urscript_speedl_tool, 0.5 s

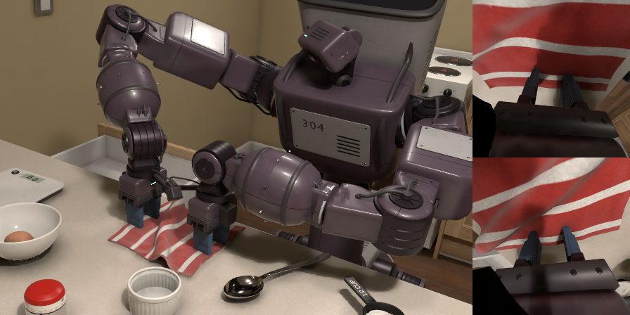R -161 600 1044, 0 100 1, -55 1 -83, 40. L -12 600 957, 0 100 -1, 60 0 80, 40. Camera 1525, 3 40 92, 100 -6 0

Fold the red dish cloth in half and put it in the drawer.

speedl(in_tool([0.001, 0.000, -0.001, 0.01, 0.01, 0.00]), a=5) # right
rq_move(175) # right
speedl(in_tool([0.000, 0.002, 0.002, 0.01, 0.00, 0.00]), a=5) # left
rq_move(174) # left
